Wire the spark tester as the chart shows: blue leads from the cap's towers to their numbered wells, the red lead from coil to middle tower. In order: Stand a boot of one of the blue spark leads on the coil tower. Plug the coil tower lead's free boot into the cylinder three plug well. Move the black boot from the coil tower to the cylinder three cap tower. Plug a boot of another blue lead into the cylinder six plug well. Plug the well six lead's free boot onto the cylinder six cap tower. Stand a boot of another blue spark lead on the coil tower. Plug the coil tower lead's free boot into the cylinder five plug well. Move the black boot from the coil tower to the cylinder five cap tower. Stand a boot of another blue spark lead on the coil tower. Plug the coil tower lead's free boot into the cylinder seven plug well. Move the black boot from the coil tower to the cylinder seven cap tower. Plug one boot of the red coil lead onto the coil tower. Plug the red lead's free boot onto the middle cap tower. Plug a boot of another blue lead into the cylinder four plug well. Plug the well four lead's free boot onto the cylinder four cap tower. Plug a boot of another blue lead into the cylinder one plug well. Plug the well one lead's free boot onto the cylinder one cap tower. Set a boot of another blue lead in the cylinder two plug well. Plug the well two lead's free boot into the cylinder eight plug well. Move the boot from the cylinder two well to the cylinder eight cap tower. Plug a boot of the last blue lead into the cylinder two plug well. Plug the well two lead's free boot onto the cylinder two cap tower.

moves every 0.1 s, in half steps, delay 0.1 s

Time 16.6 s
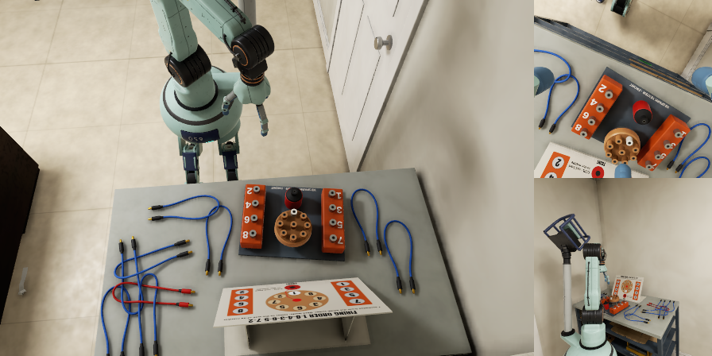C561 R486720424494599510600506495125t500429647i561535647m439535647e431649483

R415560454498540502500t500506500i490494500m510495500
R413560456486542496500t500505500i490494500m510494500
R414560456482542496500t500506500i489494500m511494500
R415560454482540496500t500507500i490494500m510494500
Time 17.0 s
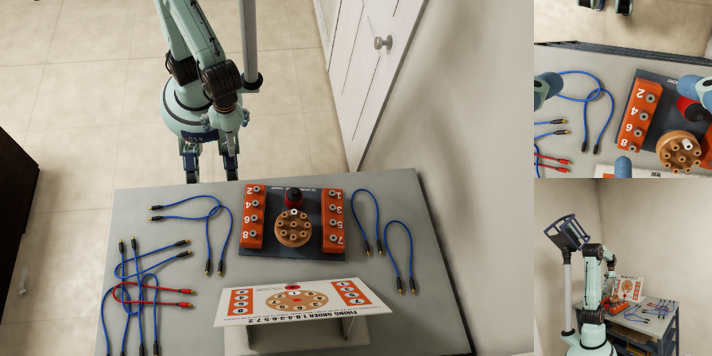C561 R468733414497600508594505465103t500437647i550529647m450529647e432649482

R415562454486540498500t500508500i490494500m510494500
R413562452490542501500t500509500i490494500m510494500
R415560452494542501500t500509500i490494500m510494500
R415562452498542502500t500509500i490494500m510494500
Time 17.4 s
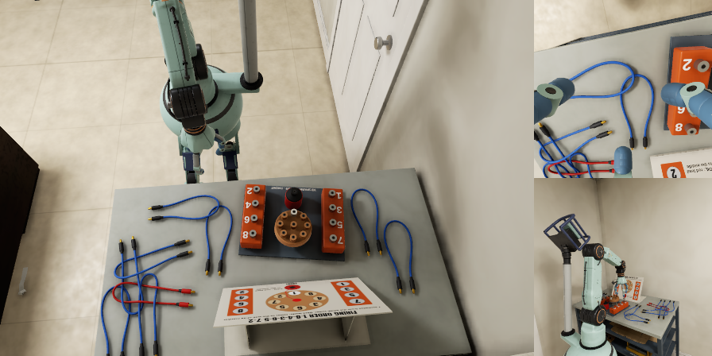C561 R450746403500600501578500438077t500447646i538522647m462522647e432649481

R415562452498542502500t500511500i490494500m510494500
R415562450498542502500t500512500i489494500m511494500
R417560452498542502500t500512500i489494500m511494500
R415562452498542502500t500512500i495497500m505497500
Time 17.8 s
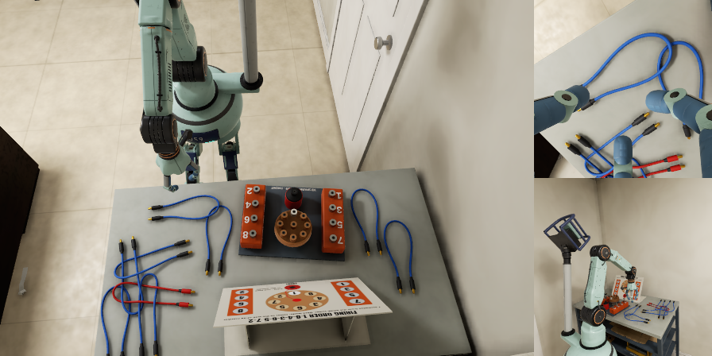C561 R431760393501600501555500416049t500461647i525515647m475515647e432652468

R413562452498542502500t500512500i495497500m505497500
R415562452498540502500t500512500
R425556455498536502500t500504498i491495497m509495497
R436548462498532502500t500516492i476486486m524486486
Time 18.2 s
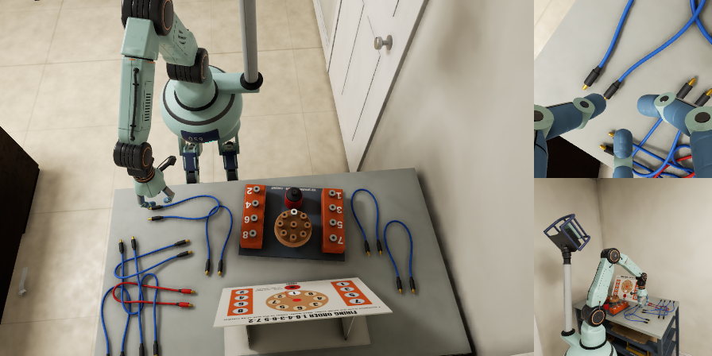C561 R413773383501600501527500404030t500476647i519511647m481511647e427659453

R459530475498522502500t500507498i491495496m509495496
R483512490t500515494i486492491m514492491
R498502498t500493505i512508507m488508507
Ri512508506m488508506
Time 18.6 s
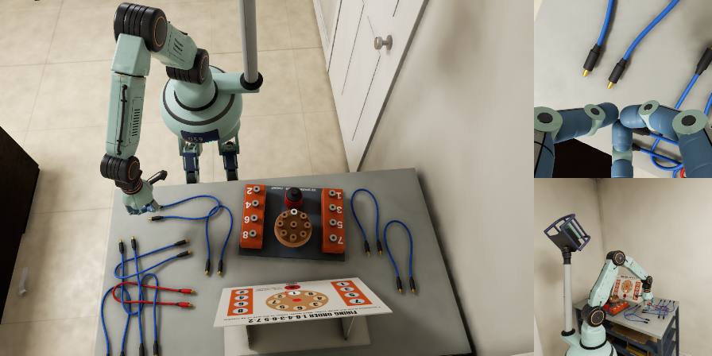C561 R405779378500600500514500401000t500489641i506502640m494502640e423663445

Rt500491505
R500512500t500495501i507505502m493504502
R502532502500498500500
R502544500
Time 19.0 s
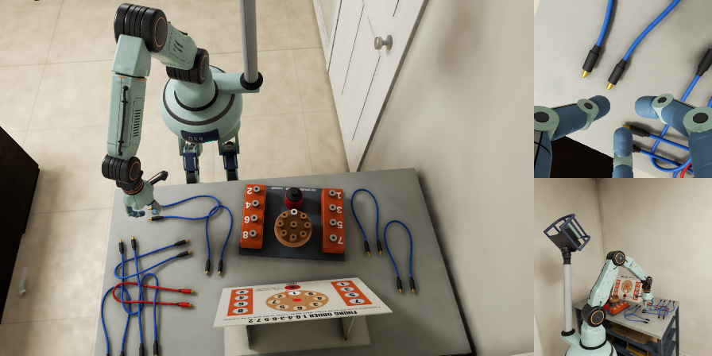C561 R405781378500600500514500401028t500478647i518511646m481511646e423664445

R500544500500498500500
R500534500i501500500
hold
hold
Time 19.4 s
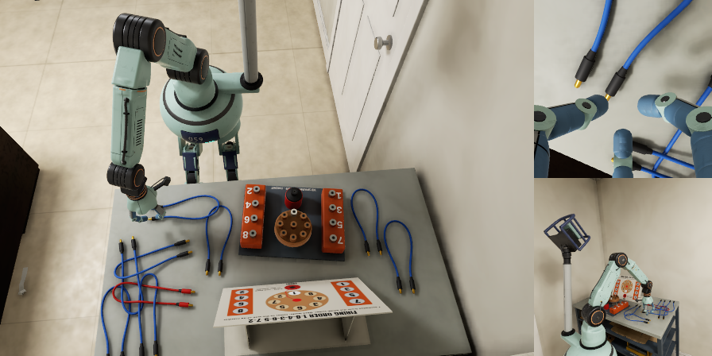C561 R406788378500600500516500401030t500477646i520512647m480511647e422667440

hold
R500500502
R502502502
R504508502
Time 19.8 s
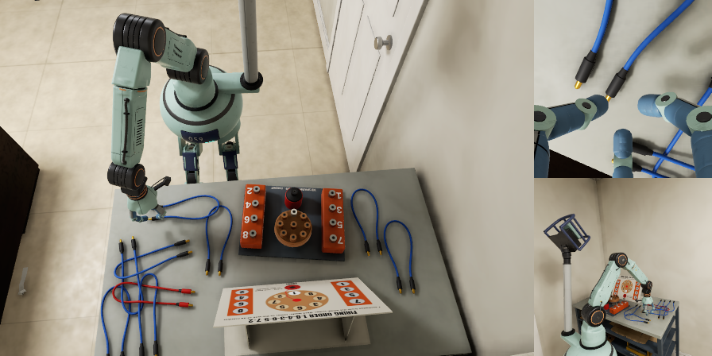C561 R406789378500600500516500401031t500477646i520512647m480511647e422667440

R506516505
R506518505
R506522505
R504540502
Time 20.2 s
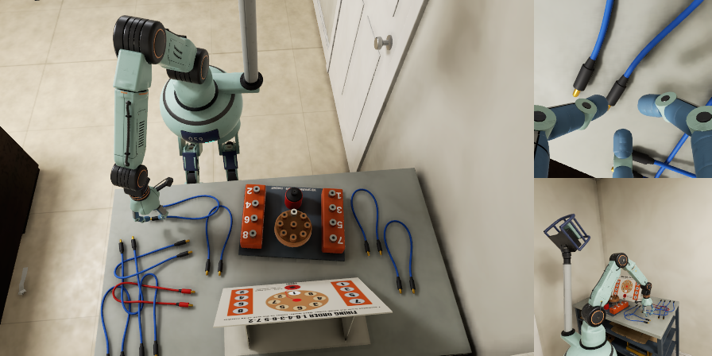C561 R407792379500600500516500401031t500477646i520512647m480511647e422668439

R502554500
R500546500
R500530500
R500520502
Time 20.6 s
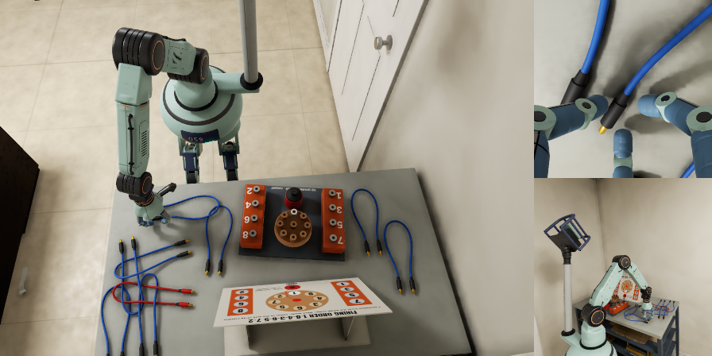C561 R407802380500600500516500401031t500477646i520512647m480511647e421672434

R500514500
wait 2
R500508500m499501501
Rt500504501i496498501m503498501
R500506500
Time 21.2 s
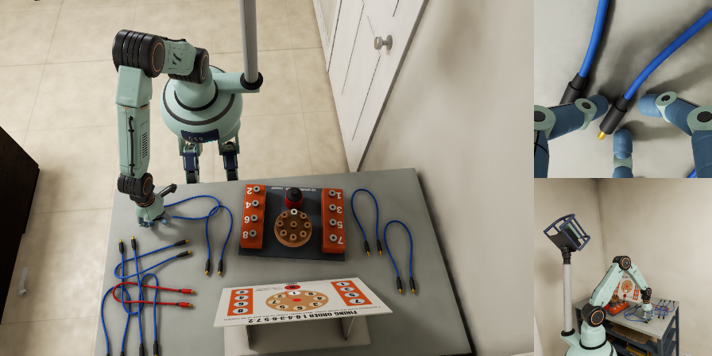C561 R407803380500600500516500401031t500477646i520511646m480511646e421673433

Rt500505500i496498500m504498500
Rt500506500i495497500m505497500
Rt500506500i495497500m505497500
Rt500506500i495497500m505497500
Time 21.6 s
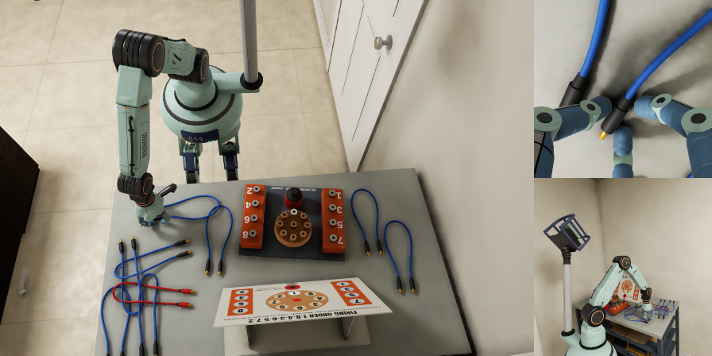C561 R407803380500600500516500401023t500481647i517510647m484510647e421673433

Rt500500499i495497499m501499499
Rt500502499i498499499m502498499
Rt500518491i482489488m520488488
Rt500532481i467481472m535480472
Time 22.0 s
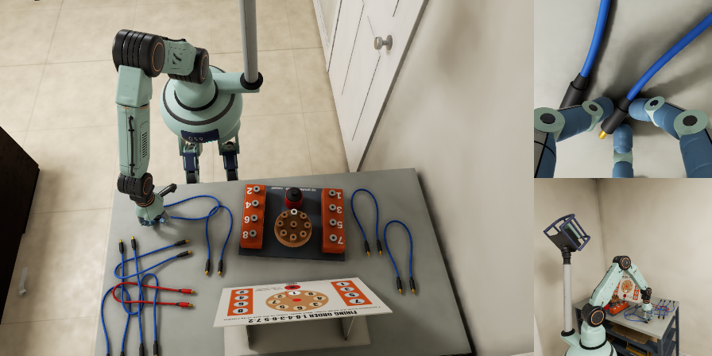C561 R407802380500600500516500401018t500481647i513507647m485508647e421673433

R500504498t500540470i460476457m540476458
R502492498i463475458m530477466
R502476498498500498500i465475459m529476467
R504454498t500533476i469476467m524478474
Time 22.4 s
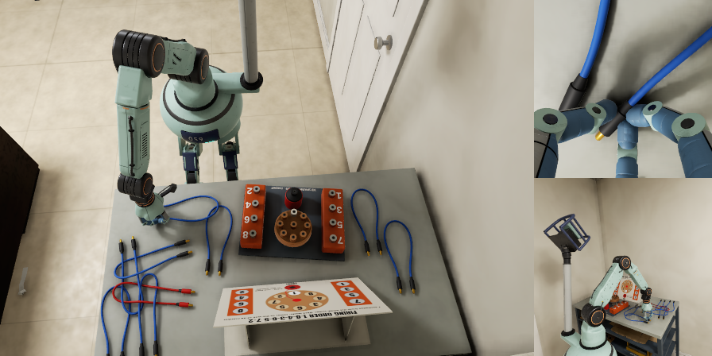C561 R407802380500600500516500401006t500485646i507508644m496507643e421673433

R504438500496500496500t500528483i472481475m523482478
R506420503495500493500t500527483i473481475
R505406507493500489500
R502398514492500485500t500529481i471480472m525481475
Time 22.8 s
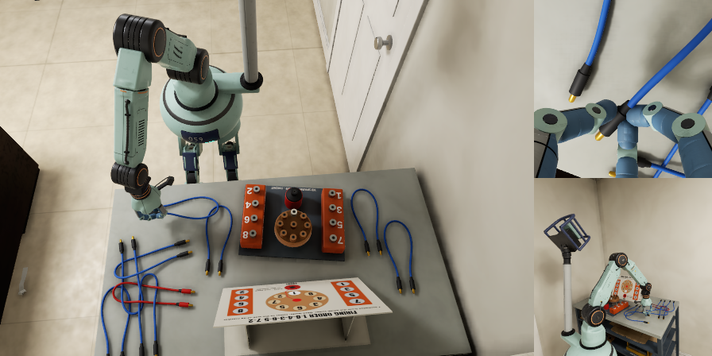C561 R408789380503600497516497401007t500485646i507508645m496507643e422666441

R499398526490500483500t500532478i468478467m528479470
R492396537488500479500t500535474i465476461m531477465
R487398547485500472500t500536472i464475458m532476462
R483400556483500470500
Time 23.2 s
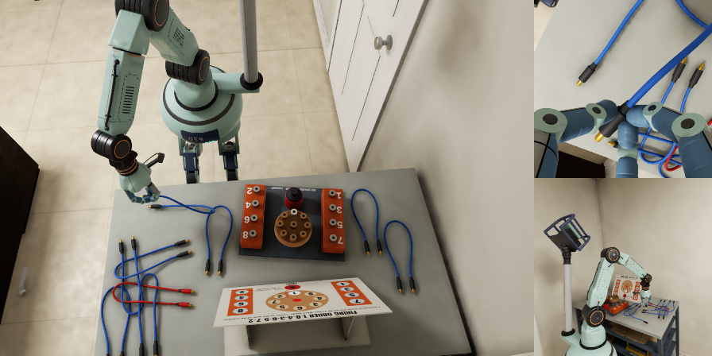C561 R408766385516598489515487402006t500486646i507508644m497507643e424656459

R481400562484500468500t500536473
R481400564482500466500
R479402564482500466500
R479402562482500468500
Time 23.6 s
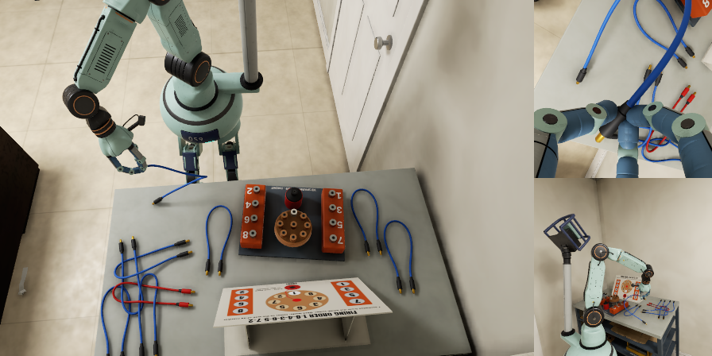C561 R405744398539589475509470405006t500486645i507508644m497507643e428651476

R481404562482500468500
R481408560484500468500
R481414556486500468500
R485430547487500474500
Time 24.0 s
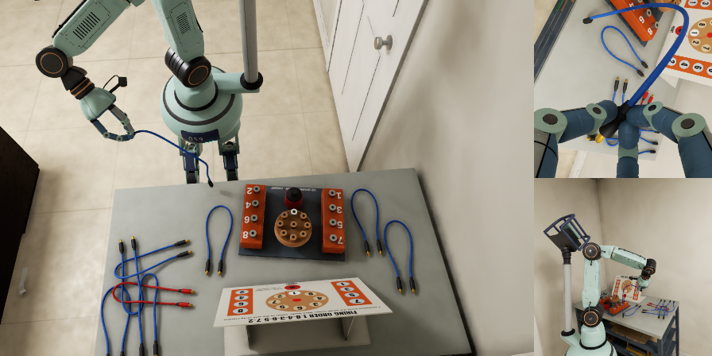C561 R402722411558573463500455411006t500486645i507508644m497508642e432649482

R488450535490500481500
R494472519495498487500
hold
hold
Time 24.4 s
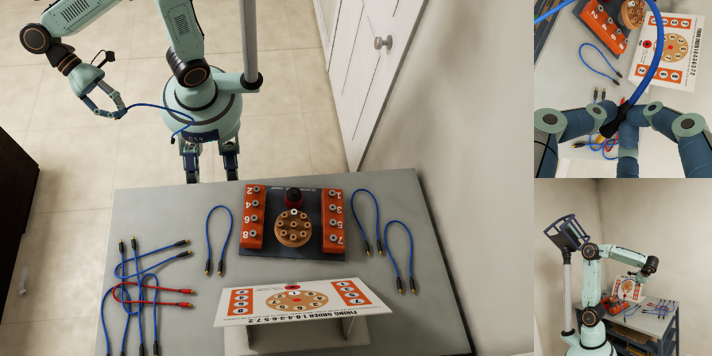C561 R400710419567561458493448415006t500486645i507508644m497508642e432649482

hold
R500500500
hold
hold
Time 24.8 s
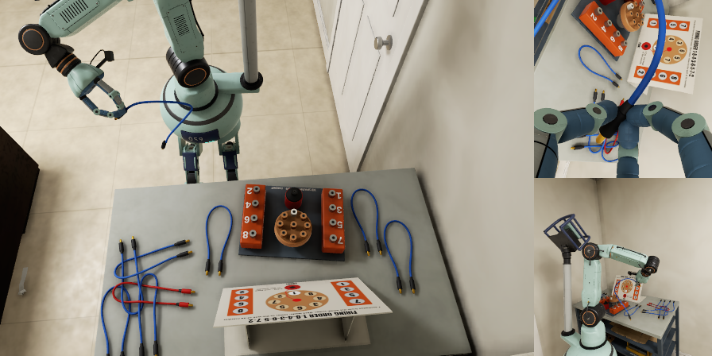C561 R400710419568560458493449415006t500486645i507508644m497508642e432649482

B500502500
B499506500
B498510501
B498514502
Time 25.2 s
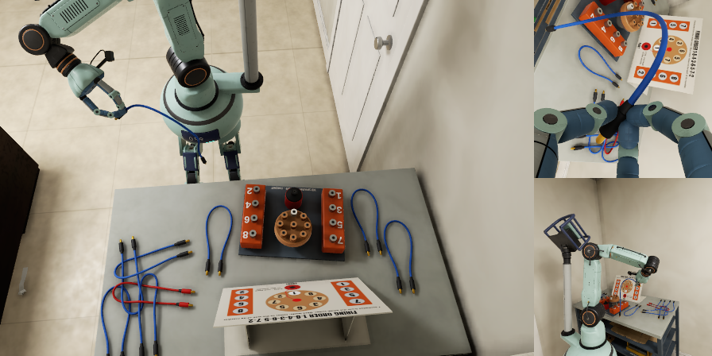C561 R400710419568560458493449414006t500486645i507508644m497508642e433649482

B498518502
B497521501
B496524502
Rt500532478i467478466m527478470 B496527502
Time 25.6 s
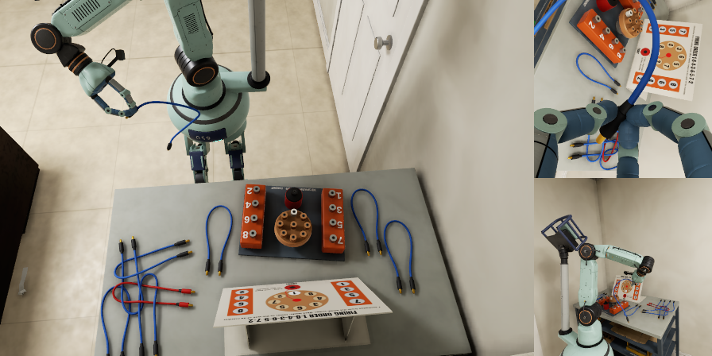C561 R408710420568560459494449414006t500486645i507508644m497508642e440649483

Rt500527484i472481474m522481478 B495530503
B495533503
B495535503
B495536503
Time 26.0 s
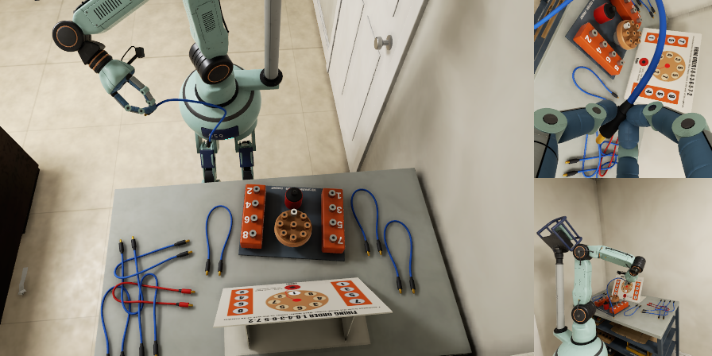C561 R422710422568560459494449414006t500486646i507508645m497508643e453649486

B494537503
B494538503
B494538503
B494537503
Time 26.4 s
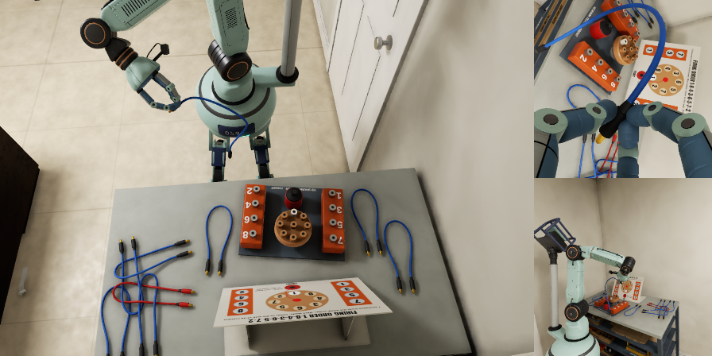C561 R438710425569560460495449414006t500485646i507508645m497508643e469649489

B494537503
B495536503
B495534503
B495533503
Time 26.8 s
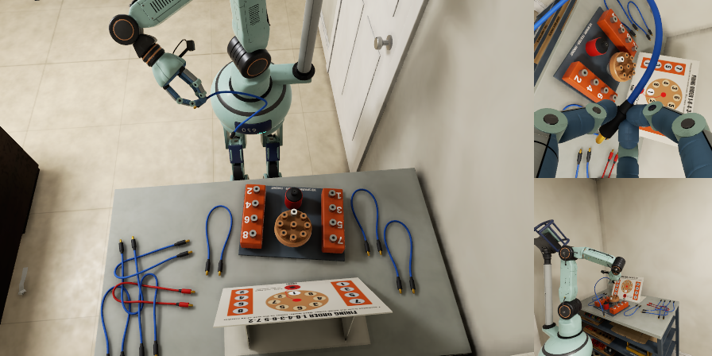C561 R455710429569560460496449414006t500485646i507508645m497508643e485649493

B495531503
B496527502
B496524502
B497521502
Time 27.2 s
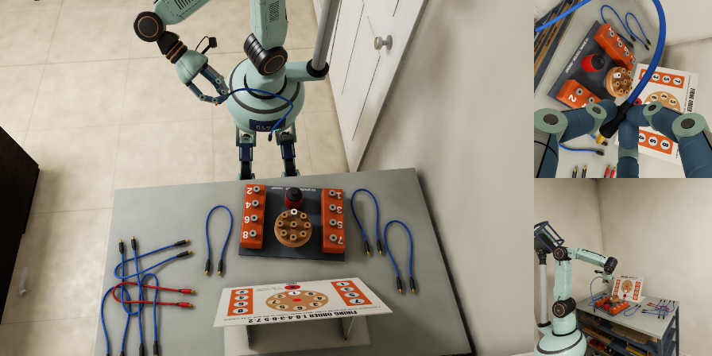C561 R470710432569561461497449414006t500485646i507508645m497508643e499649496

B498518502
B498514501
B498510501
B499506500
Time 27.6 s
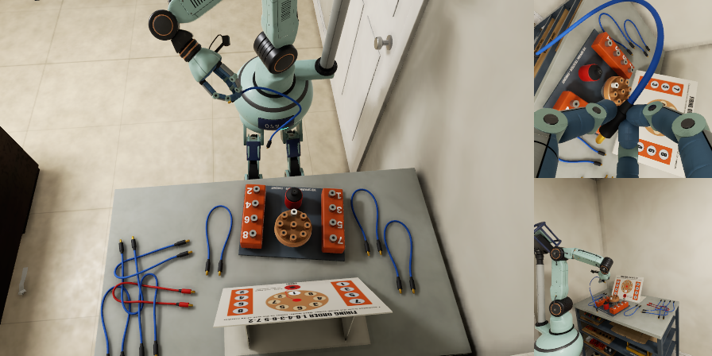C561 R478710433570561461497449414006t500485646i507508645m497508643e507649498

hold
hold
hold
hold
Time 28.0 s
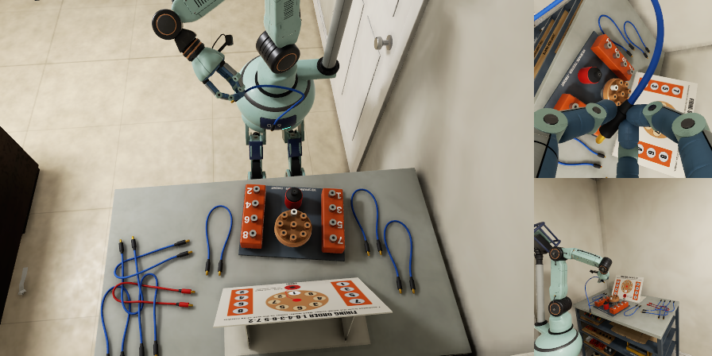C561 R479710433570561461497449414006t500485646i507508645m497508643e508649498

hold
hold
hold
hold
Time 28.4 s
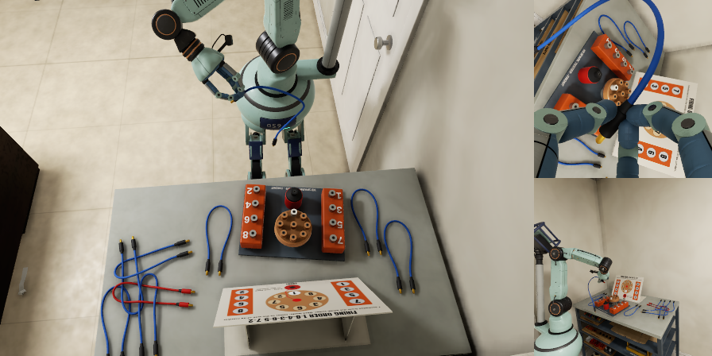C561 R479710434570560461497449414006t500485646i507508645m497508643e508649498

hold
R503502496
R521510483497500493500
R540518468494502489500
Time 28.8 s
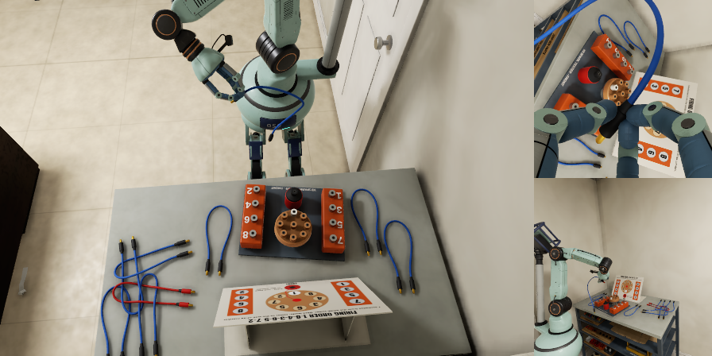C561 R479710433570560461497449414006t500485646i507508645m497508643e508649498

R547522461494502489500t500529481i470481472m524480476
R547522459494502487500t500532477i467479466m527479470
R554526452492504485500t500535474i464477461m530477465
R561532447490504484500t500536472i463476458m531476462
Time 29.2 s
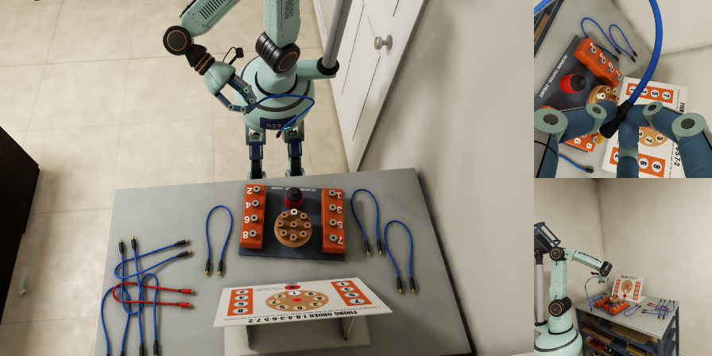C561 R488713426574554459493446416006t500485646i507508645m497508643e508649498

R565538446489504482500
R564544443491504480500t500536473m531476463
R559552447491504482500
R552556454492504485500
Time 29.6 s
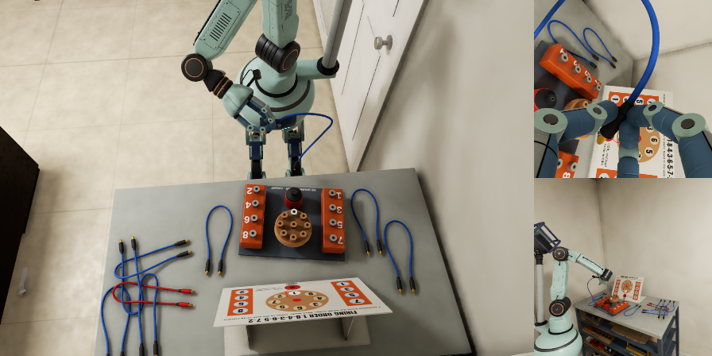C561 R501721415579541453483442421006t500486645i507508644m497508642e504650494

R547562461494504485500
R538564468496504485500
R528568474498506486500
R521572481503506484500
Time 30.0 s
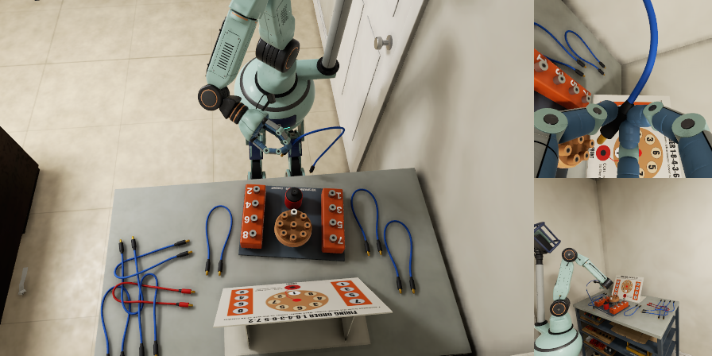C561 R513734404582527450473441424006t500486645i507508644m497508642e498654482

R516574488507508483500
R509574491509510481500t500533476i465477462m529477466
R505572495512510478500t500529481i469480470m524479474
R503564496512510474500t500526484i472481474m522481478
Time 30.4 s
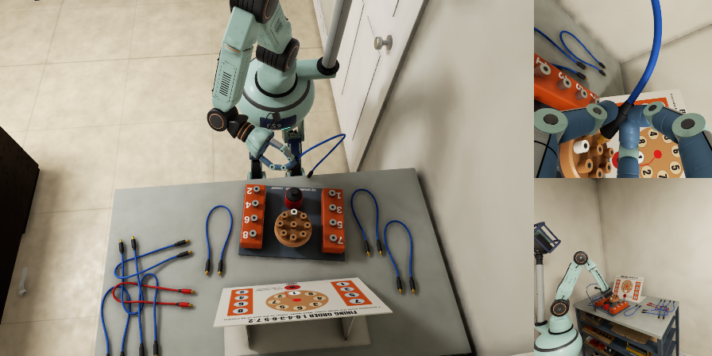C561 R517750401582519446461448424006t500486645i507508645m497508642e490662467

R503558494515510472500
R505552493515508472500
R505546493515508472500
R505540493515508470500
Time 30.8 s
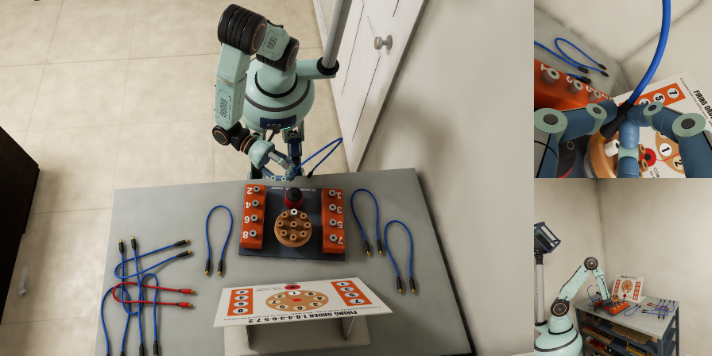C561 R518763399581508441447465423006t500486646i507508645m497508643e482674452

R505532493515506470500
R506526491513504472500
R505516493507502481500
R505510497
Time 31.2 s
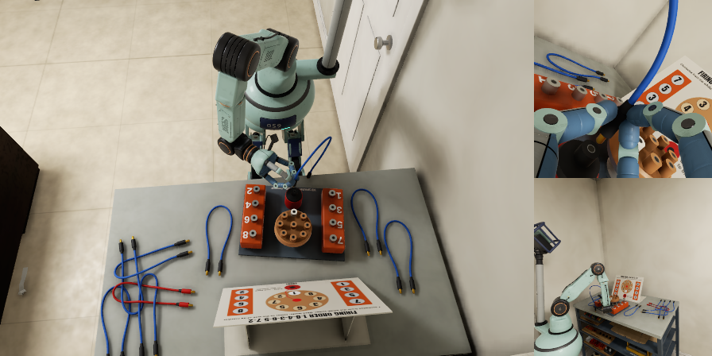C561 R519769398579498438439484422006t500486646i507508645m497508643e479686442

hold
hold
hold
R497506495502500500500
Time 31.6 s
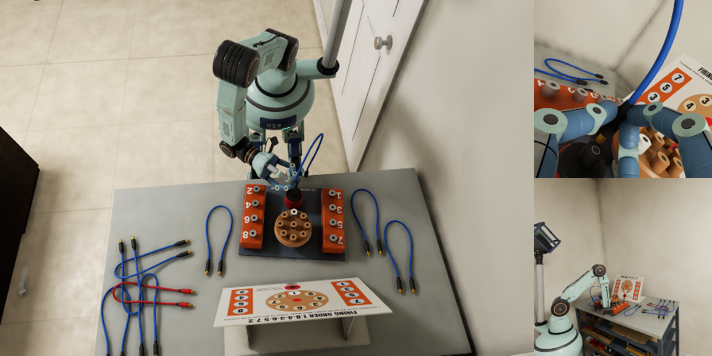C561 R519771397578494438438489423006t500486646i507508645m497508643e479689440

R495510491502500502500
R497510493
R500508498
R502508498
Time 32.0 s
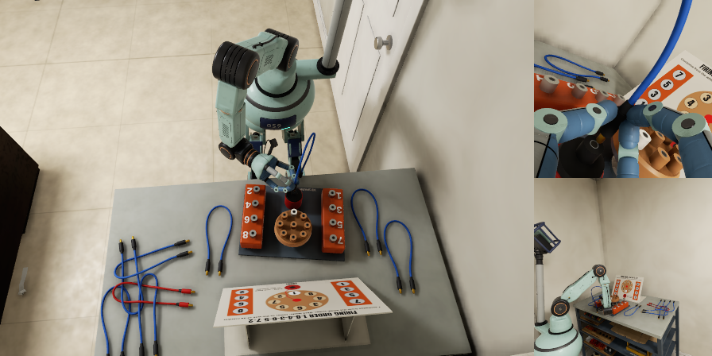C561 R519773396578496438438489422006t500486646i507508645m497508643e478690439

R502508498
R500508500
R500508500
hold
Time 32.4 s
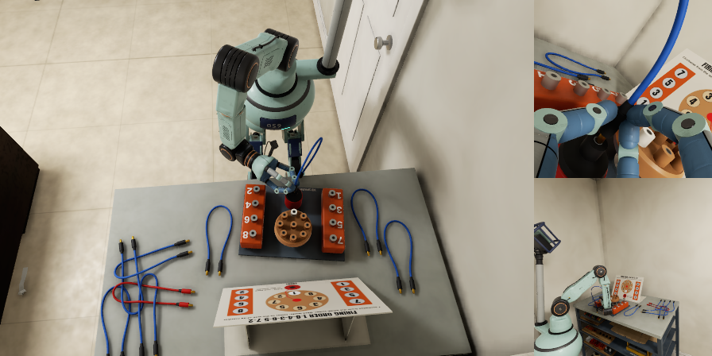C561 R519775396578496438438489422006t500486646i507508645m497508643e478691438

Rt501528482i470481472m524480476
Rt501532478i466479466m527478470
Rt501535474i464477460m529477465
Rt501536473i463476458m531476463
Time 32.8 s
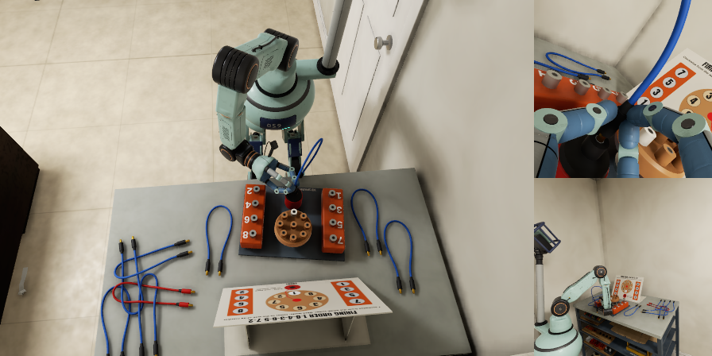C561 R519775396578495438438489422006t500486646i507508645m497508643e478692438

R500506500
R500510500
R500514498
R500512498
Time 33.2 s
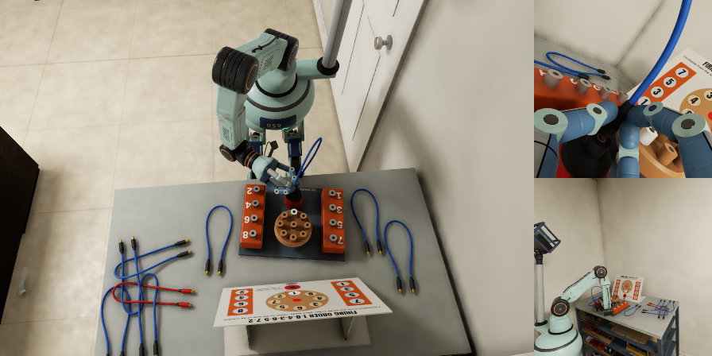C561 R519776396578495438438489422006t500486645i507508644m498508642e478693438

hold
R498510498
hold
hold
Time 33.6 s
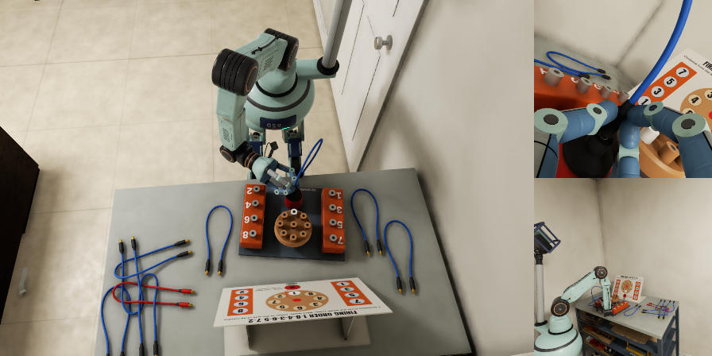C561 R519776396578495438438489422006t500486645i507508645m498508642e477694437

hold
hold
R500504498
R500502498t500528482i469480471m525481474
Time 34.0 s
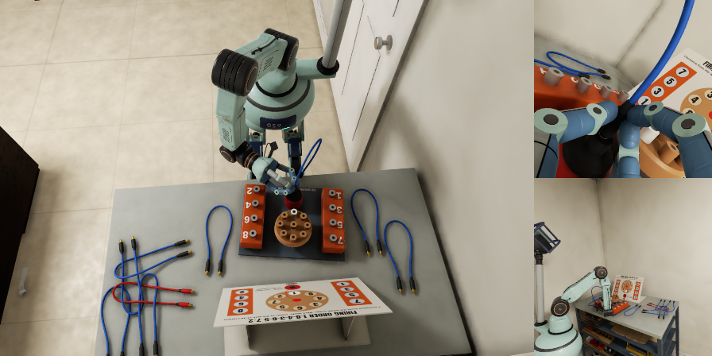C561 R519777396578495438438489422006t500486645i507508645m498508642e477694437

Rt500510495i488492493m510492493
Rt500499500i501500500m500501500
Rt500497500i502501500m498502500
Rt500496499i503502499m496503500
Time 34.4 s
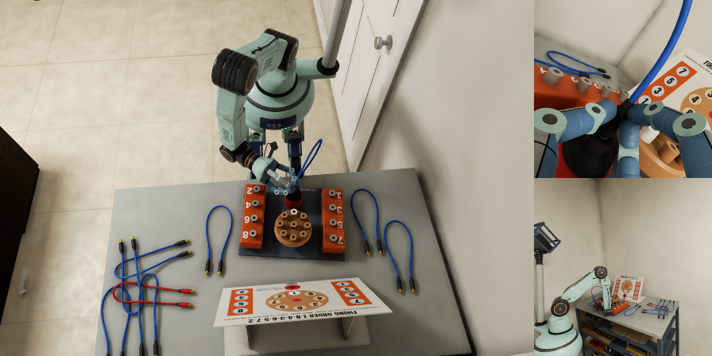C561 R519777396578495438438490422009t500484646i509509646m497508643e477693437

Rt500495500i506502500m490502502
R500500500t500494500i507502501m489501503
Rt500496501m490501503
R497500504504500501500t500500501i504500501m493500502
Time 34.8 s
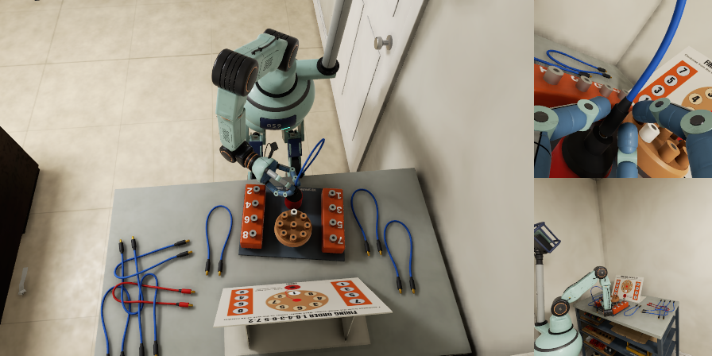C561 R519777395578496438438489422021t500478646i515511645m489510644e478693437

R488498512522500502500
R474494522538500504500t500502500
R466488537543500507500
R468486549544498515500
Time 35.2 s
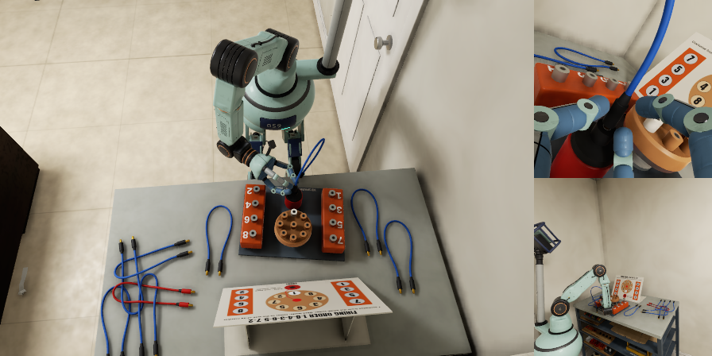C561 R516777398578506438438500422026t500478647i518511646m482510646e477687442

R486484561544494529500
R507484568546488544500t500496500i503502500m496502500
R523484573544480554500
R531484574541472559500t500497500
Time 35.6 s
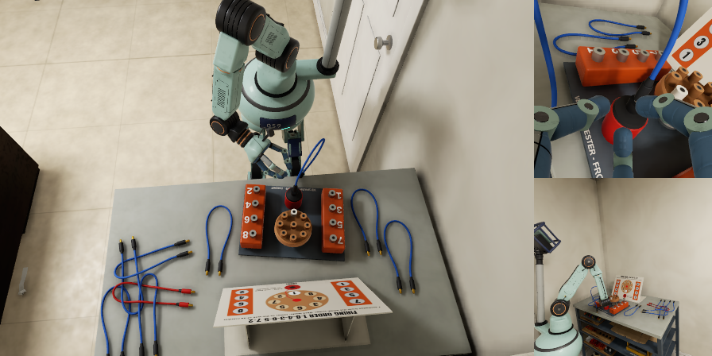C561 R513774411575542449439514422028t500478647i519511646m481511646e485666462

R535484574537468563500
R535484572531466562500i501500500
R536486569525464559500
R537488559519462556500
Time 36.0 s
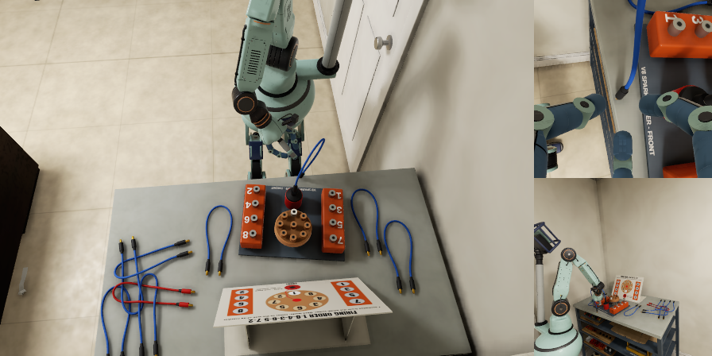C561 R519772429554582480451511414034t500475647i521512646m478512646e505651488

R537492536515462555500
R536494514512464553500
R535500494506466550500
R535502481499470546500
